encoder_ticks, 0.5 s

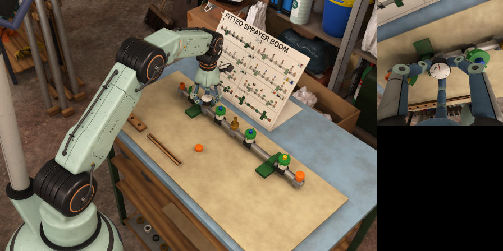R joints -14 42 67 -2 64 152, 596 148 90, 0 0 -100, -74 -67 0, 37, tips 0 -27 146, 26 8 146, -19 17 146. Torso joints 280. Base. Camera -195 -682 1104, 46 54 -71, 76 -65 0
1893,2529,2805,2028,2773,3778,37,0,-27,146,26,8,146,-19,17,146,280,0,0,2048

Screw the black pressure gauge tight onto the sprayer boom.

1892,2530,2802,2025,2777,3777,53,0,-34,146,31,16,146,-29,19,146,280,0,0,2048
